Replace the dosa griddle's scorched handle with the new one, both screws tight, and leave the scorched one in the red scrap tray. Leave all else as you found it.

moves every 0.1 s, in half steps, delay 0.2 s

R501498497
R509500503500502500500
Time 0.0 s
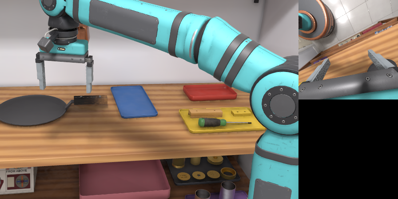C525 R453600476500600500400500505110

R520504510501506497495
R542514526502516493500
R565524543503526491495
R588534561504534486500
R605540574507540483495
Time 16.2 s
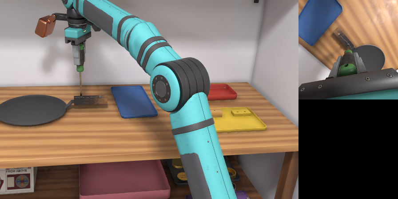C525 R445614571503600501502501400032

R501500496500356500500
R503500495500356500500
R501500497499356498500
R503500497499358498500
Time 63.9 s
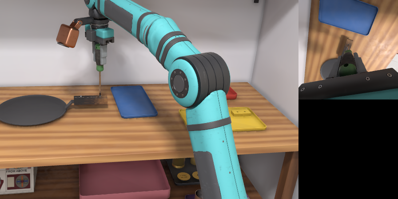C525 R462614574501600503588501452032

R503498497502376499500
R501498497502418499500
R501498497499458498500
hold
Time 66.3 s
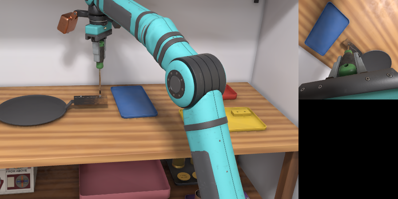C525 R462612575502600499445500416032

R503496497502644499500
R503496497502644499500
R503496497500644500500
R503496497500644500500
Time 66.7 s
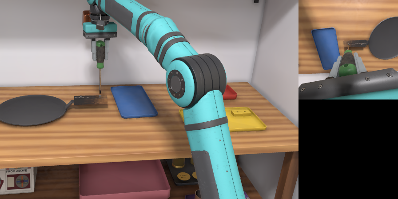C525 R463612575501600497402500482032

R503496497500646500500
R503496497500646500500
R503496497500646500500
R503500497500644500500
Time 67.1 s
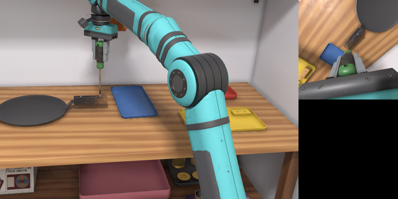C525 R463612575498600498426500568032

R503504497500642500500
R503508495498608501500
R501512497
R501510497500492500500
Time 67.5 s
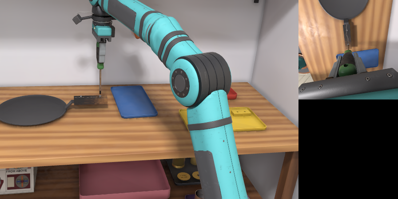C525 R463613574497600500484500599032

R502504499500428500500
R502500499500386500500
R502498499500366500500
R502498499500358500500
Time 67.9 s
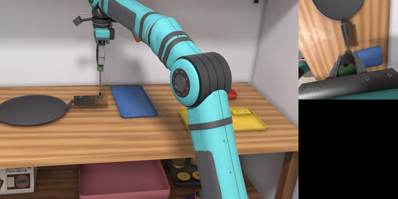C525 R463614575497600499462500593032

R501498497502356499500
R501498497503354501500
R501498497503354501500
R501498497500354500500
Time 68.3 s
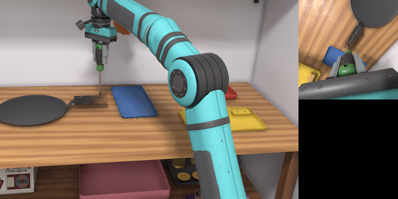C525 R463614575500600497404500528032

R499498498500356500500
R499498498500356500500
R501498497500356500500
R501498497500354500500
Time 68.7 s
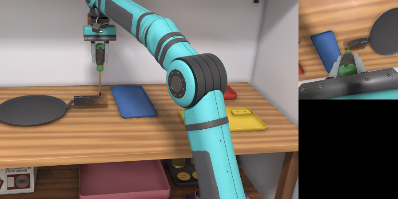C525 R462614575502600498414500449032

R501498497500354500500
R501496497500354500500
R503496497500356500500
R503496497500356500500
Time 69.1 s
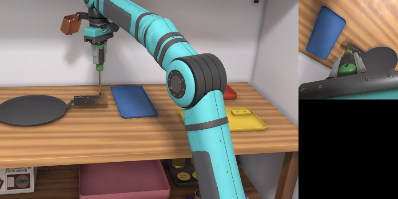C525 R462614574503600499468500405032

R503496497500354500500
R503496497500354500500
R503496497500354500500
R503496497500356500500
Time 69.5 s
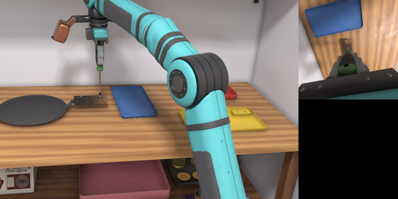C525 R462614574502600502547500412032

R503496497502356499500
R503496497502354499500
R503496497502354499500
R504488499500382500500
